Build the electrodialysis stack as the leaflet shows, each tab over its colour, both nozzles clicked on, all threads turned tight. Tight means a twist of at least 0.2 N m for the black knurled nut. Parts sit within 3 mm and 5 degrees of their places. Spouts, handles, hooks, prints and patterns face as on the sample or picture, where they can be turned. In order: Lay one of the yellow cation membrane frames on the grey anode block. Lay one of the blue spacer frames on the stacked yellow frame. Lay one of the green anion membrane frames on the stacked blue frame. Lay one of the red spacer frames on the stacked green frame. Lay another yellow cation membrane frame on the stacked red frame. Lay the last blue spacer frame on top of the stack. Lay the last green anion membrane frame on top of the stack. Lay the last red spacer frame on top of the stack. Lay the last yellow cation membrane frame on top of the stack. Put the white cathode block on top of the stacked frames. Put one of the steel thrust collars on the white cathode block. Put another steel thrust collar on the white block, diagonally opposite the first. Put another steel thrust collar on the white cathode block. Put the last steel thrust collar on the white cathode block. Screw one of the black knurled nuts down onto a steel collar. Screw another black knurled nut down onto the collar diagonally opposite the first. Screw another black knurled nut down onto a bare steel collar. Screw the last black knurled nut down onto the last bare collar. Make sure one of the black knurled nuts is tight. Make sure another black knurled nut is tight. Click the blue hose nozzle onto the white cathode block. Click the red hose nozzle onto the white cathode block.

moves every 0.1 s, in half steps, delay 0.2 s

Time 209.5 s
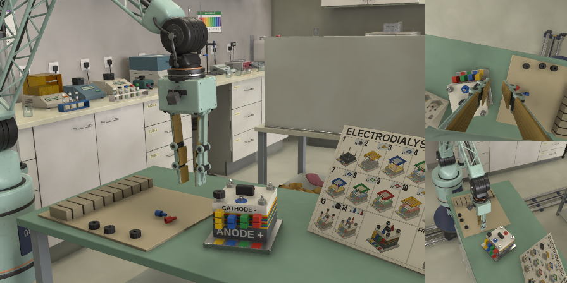C513 R487592548501600499415501552038e398450601

R448524505501460502500
R450526504501460502500
R451526506501460502500
R449528506499460503500
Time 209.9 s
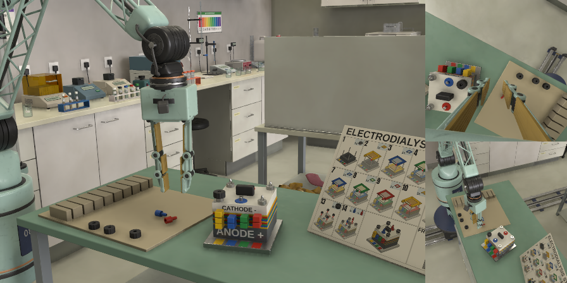C513 R475598549501600500402501522041e392447602

R448528505499460503500
R450528504501460502500
R450526504501460502500
R451526506501462502500
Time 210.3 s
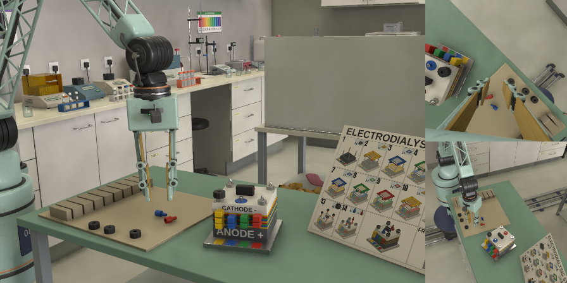C513 R465603550501600500400501492041e389444602

R457522505499462503500
R463522503501464502500
R467524504501468502500
R470532501501474502500
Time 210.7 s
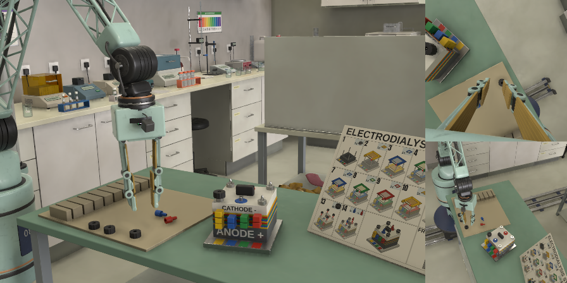C513 R455609551501600500406501465041e385443601

R477542502
R484546502498496501500
R492534501
R496516501500500500500
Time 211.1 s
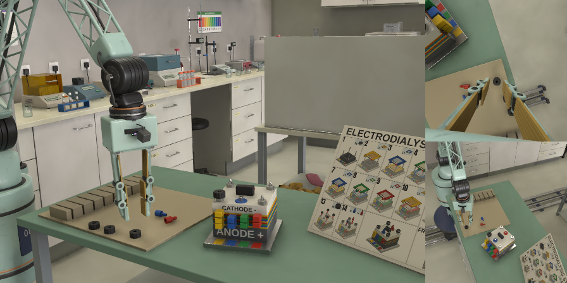C513 R450616551500600501413501451041e385444599

R500504500
hold
hold
R500518500500500500497
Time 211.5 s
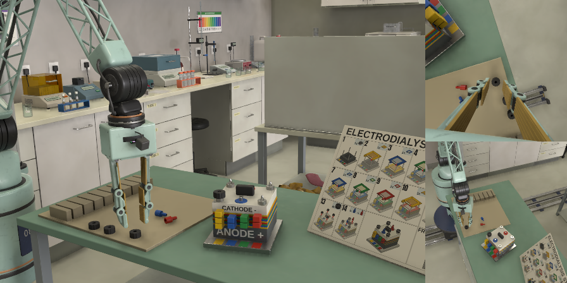C513 R449619551500600500413501451041e387445597

R501536502
R503544501
R501534502
R500518500
hold
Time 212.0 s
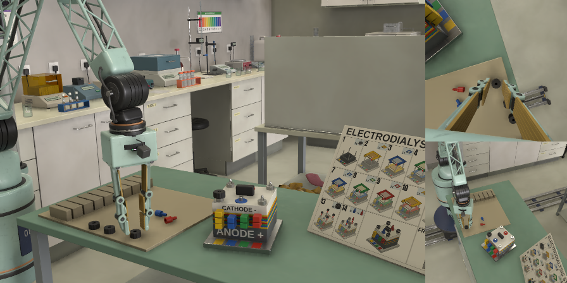C513 R449625552500600501413500451038e390448595

R498498501
R500500500498500501486
hold
hold
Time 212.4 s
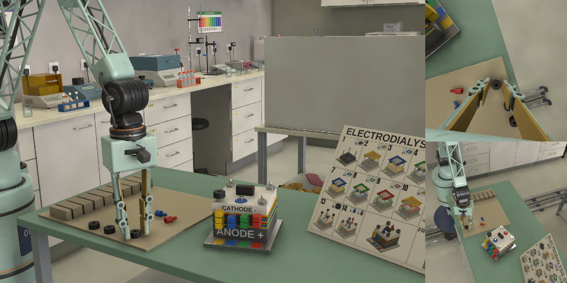C513 R449627552500600500413501451038e392449594

hold
hold
hold
R500500500500500500494
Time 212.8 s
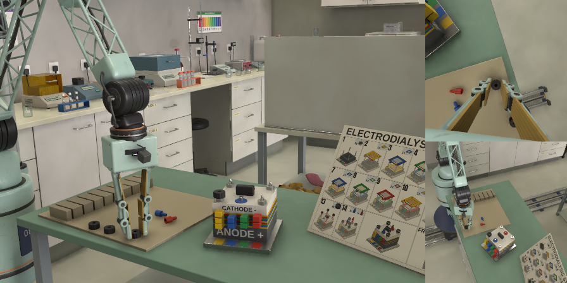C513 R449627552500600500413500451028e392449594

hold
hold
R500474500
R505448502500498500500
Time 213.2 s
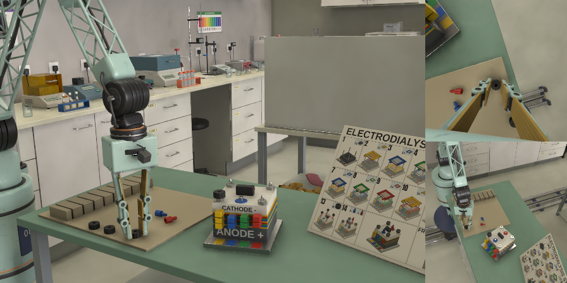C513 R449627552500600500413500451028e392449594

R526430505500488500500
R552436506501476502500
R574436509501466502500
R585436511502462499500
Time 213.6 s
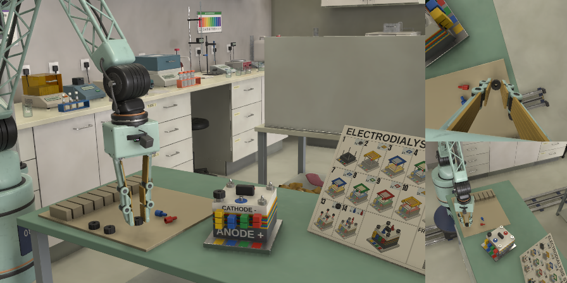C513 R452617552501600499416500447028e388445598

R590436513502462499500
R590438511502460499500
R590440513501460497500
R590444511501460497500
